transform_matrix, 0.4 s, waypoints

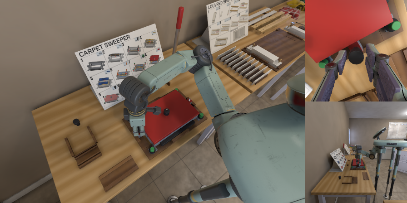R 397 327 90, 0 0 -100, -99 17 0, 36. Base. Camera 108 360 694, 55 -17 -82, -26 -96 2
matrix: -0.169 -0.986 -0.001 0.397 -0.986 0.169 0.001 0.327 -0.001 0.001 -1.000 0.090; gripper: 0.036
base: 0.000 0.000 0.000

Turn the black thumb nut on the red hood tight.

matrix: 0.271 -0.963 -0.001 0.397 -0.963 -0.271 0.001 0.327 -0.001 0.001 -1.000 0.090; gripper: 0.021
